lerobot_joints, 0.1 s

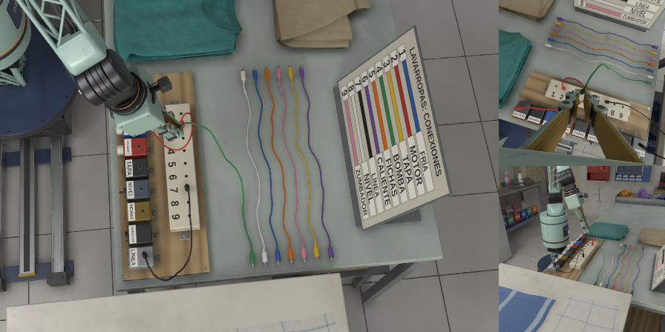R joints 54 30 99 26 44 -81, 593 -592 194, 34 5 -94, 16 -99 0, 11. Torso joints 13. Base. Camera 645 -1233 1686, 7 33 -94, 99 -11 4
{"j1.pos": 53.6, "j2.pos": 30.4, "j3.pos": 99.4, "j4.pos": 25.8, "j5.pos": 43.7, "j6.pos": -80.7, "grip.pos": 6, "t1.pos": 13.2, "forward.pos": 0.0, "left.pos": 0.0, "turn_left.pos": 0.0}

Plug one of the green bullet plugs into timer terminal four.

{"j1.pos": 53.3, "j2.pos": 31.1, "j3.pos": 101.0, "j4.pos": 27.1, "j5.pos": 41.7, "j6.pos": -82.0, "grip.pos": 0, "t1.pos": 13.1, "forward.pos": 0.0, "left.pos": -0.1, "turn_left.pos": 0.0}
